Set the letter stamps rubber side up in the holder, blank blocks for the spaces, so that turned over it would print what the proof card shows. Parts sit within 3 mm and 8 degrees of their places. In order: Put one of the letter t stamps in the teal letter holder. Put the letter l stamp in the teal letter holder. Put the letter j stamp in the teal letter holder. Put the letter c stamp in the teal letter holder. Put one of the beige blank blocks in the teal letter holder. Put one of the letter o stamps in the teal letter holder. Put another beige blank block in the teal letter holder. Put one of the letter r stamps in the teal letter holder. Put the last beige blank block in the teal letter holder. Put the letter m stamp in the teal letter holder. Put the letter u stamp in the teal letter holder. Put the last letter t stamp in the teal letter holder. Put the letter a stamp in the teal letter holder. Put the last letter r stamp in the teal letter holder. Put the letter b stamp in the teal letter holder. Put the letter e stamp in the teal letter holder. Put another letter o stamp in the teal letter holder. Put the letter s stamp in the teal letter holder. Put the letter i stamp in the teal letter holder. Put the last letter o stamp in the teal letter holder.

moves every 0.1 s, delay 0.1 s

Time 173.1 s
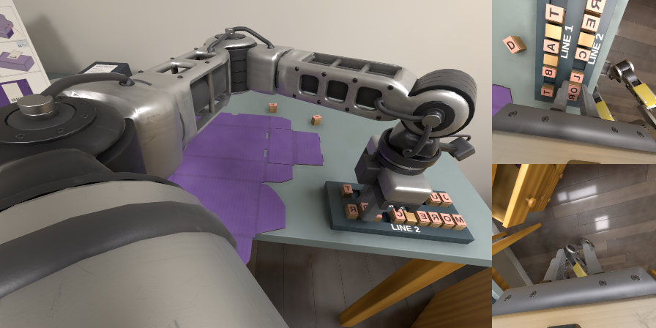C545 R601572190500600500489500401034e575531125 L554590308500600500488500401021e493540347 E554546

L500505500
L500504500
hold
hold
L500500500500500500513
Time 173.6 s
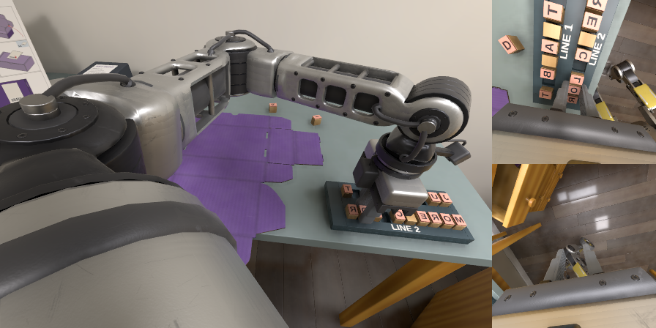C545 R601572190500600500489500401034e575531125 L554591308500600500488500401021e493540347 E554546

hold
hold
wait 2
L500496500
L500490500
L497485502500498500500
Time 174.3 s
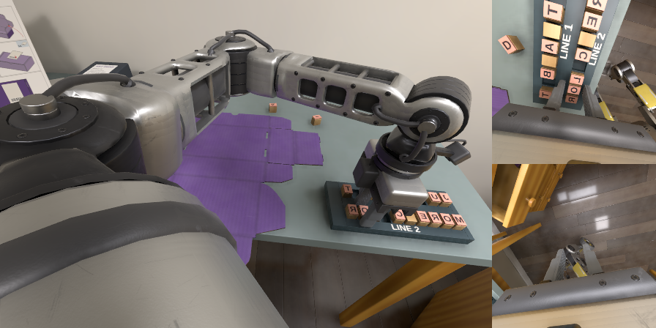C545 R601572190500600500489500401034e575531125 L554591308500600500488500401034e493540347 E554546

L493483503500495500500
L482478508500486500500
L468472513500475500500
L454471520500465500500
L444474524500458501500
